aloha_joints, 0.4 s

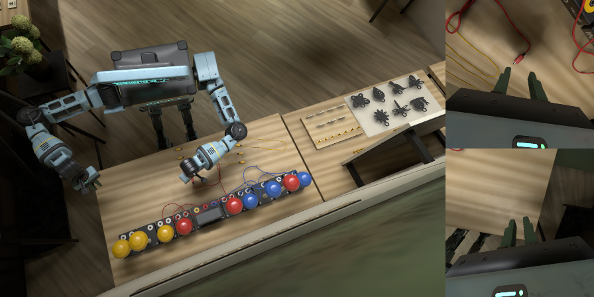R joints 147 74 -115 110 99 -81 5, 475 -395 1003, 17 9 -98, 49 -87 0, 16. L joints 98 18 -72 90 75 -101 100, 508 54 896, -4 -3 -100, 53 -85 1, 37. Torso joints 410. Base. Camera 848 85 2208, -33 13 -94, 24 97 5
[1.714, 0.319, -1.256, 1.577, 1.314, -1.762, 1.744, 0.33, 2.567, 1.287, -2.004, 1.919, 1.720, -1.411, 0.092, 0.14, 0.410, 0.000, 0.000, 0.000]

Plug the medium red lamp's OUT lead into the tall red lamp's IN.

[1.715, 0.244, -1.233, 1.278, 1.478, -1.815, 1.263, 0.33, 2.566, 1.287, -2.004, 1.919, 1.720, -1.411, 0.092, 0.14, 0.410, 0.000, 0.000, 0.000]
